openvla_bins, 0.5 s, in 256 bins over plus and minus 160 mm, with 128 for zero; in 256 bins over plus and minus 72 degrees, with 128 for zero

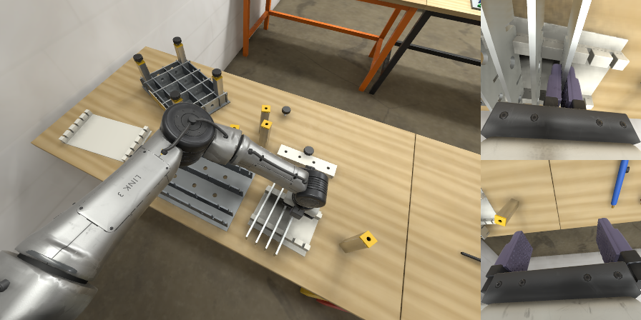R 539 150 369, 0 50 87, 92 34 -19, 94. L 177 157 666, 0 49 87, 87 43 -25, 5. Base. Head 23 60. Camera 705, 0 -50 -87

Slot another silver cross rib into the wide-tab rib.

128 128 128 128 128 128 255 106 91 86 128 128 128 0 128 128 128 128 128
